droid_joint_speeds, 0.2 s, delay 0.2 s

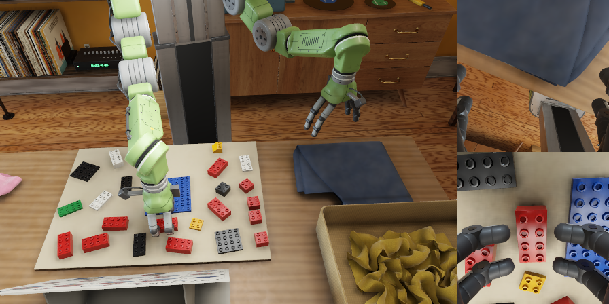R joints 0 9 51 38 139 120 -33, 577 -200 42, 0 0 -100, -99 14 0, 38, tips 18 -27 131, 18 27 131, -18 27 131, -18 -27 131. L joints 21 -31 87 57 118 150 -161, 427 327 143, 0 0 -100, 20 -98 0, 126, tips 18 74 147, 18 -74 147, -18 -74 147, -18 74 147. Torso joints 728. Base. Camera 1138 -145 824, -69 15 -71, 24 97 -2

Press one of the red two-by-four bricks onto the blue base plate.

[0.00, 0.02, -0.06, -0.01, 0.04, -0.07, 0.04, 0.70, 0.000, 0.000, 0.000, 0.000, 0.000, 0.000, 0.000, 0.000, 0.000, 0.000, 0.000, 0.000, 0.00, 0.00, 0.00, 0.00, 0.00, 0.00, 0.00, 0.00, 0.000, 0.000, 0.000, 0.000, 0.000, 0.000, 0.000, 0.000, 0.000, 0.000, 0.000, 0.000, 0.000, 0.000, 0.000, 0.00]
